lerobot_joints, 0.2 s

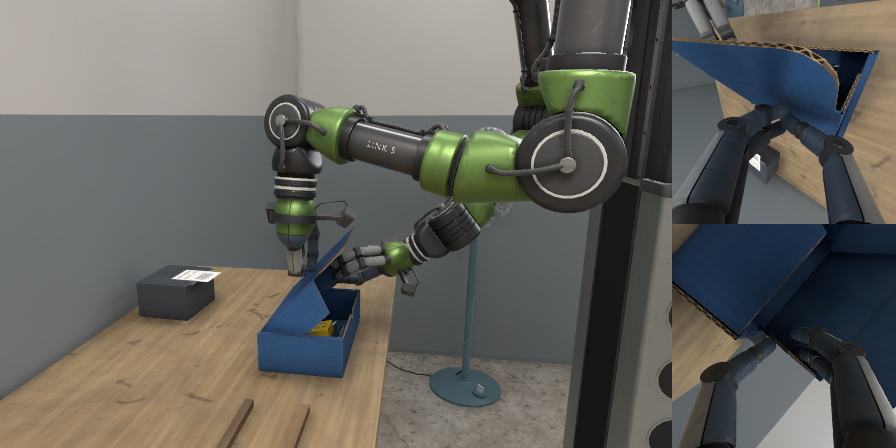R joints -47 -31 94 -62 -52 37, 381 -96 100, 91 36 -21, -12 71 70, 16, tips 0 -18 145, 12 16 146, -12 16 146. L joints -19 -6 108 -8 -101 -73, 418 47 160, 4 -55 -84, 3 84 -55, 0, tips 0 5 144, 12 -3 146, -12 -4 146. Torso joints 834. Base. Camera 248 768 396, 16 -96 -22, -99 -16 0
{"right_j1.pos": -47.3, "right_j2.pos": -30.5, "right_j3.pos": 93.8, "right_j4.pos": -62.1, "right_j5.pos": -51.6, "right_j6.pos": 36.8, "right_grip.pos": 13, "right_thumb_x.pos": 0.0, "right_thumb_y.pos": -17.6, "right_thumb_z.pos": 144.9, "right_index_x.pos": 11.5, "right_index_y.pos": 15.6, "right_index_z.pos": 146.2, "right_middle_x.pos": -11.5, "right_middle_y.pos": 16.2, "right_middle_z.pos": 146.4, "left_j1.pos": -18.7, "left_j2.pos": -5.6, "left_j3.pos": 108.0, "left_j4.pos": -7.6, "left_j5.pos": -101.5, "left_j6.pos": -72.9, "left_grip.pos": 0, "left_thumb_x.pos": 0.0, "left_thumb_y.pos": 4.7, "left_thumb_z.pos": 144.1, "left_index_x.pos": 11.5, "left_index_y.pos": -3.5, "left_index_z.pos": 145.7, "left_middle_x.pos": -11.5, "left_middle_y.pos": -3.8, "left_middle_z.pos": 146.3, "t1.pos": 833.7, "forward.pos": 0.0, "left.pos": 0.0, "turn_left.pos": 0.0}

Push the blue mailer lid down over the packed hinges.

{"right_j1.pos": -53.1, "right_j2.pos": -29.4, "right_j3.pos": 91.4, "right_j4.pos": -72.1, "right_j5.pos": -63.5, "right_j6.pos": 30.5, "right_grip.pos": 12, "right_thumb_x.pos": 0.0, "right_thumb_y.pos": -17.8, "right_thumb_z.pos": 145.0, "right_index_x.pos": 11.5, "right_index_y.pos": 15.2, "right_index_z.pos": 145.7, "right_middle_x.pos": -11.5, "right_middle_y.pos": 14.9, "right_middle_z.pos": 146.4, "left_j1.pos": -19.0, "left_j2.pos": -6.1, "left_j3.pos": 107.8, "left_j4.pos": -7.7, "left_j5.pos": -100.7, "left_j6.pos": -72.5, "left_grip.pos": 0, "left_thumb_x.pos": 0.0, "left_thumb_y.pos": 4.3, "left_thumb_z.pos": 144.0, "left_index_x.pos": 11.5, "left_index_y.pos": -2.6, "left_index_z.pos": 145.1, "left_middle_x.pos": -11.5, "left_middle_y.pos": -3.0, "left_middle_z.pos": 145.6, "t1.pos": 833.6, "forward.pos": 0.0, "left.pos": -0.1, "turn_left.pos": 0.0}
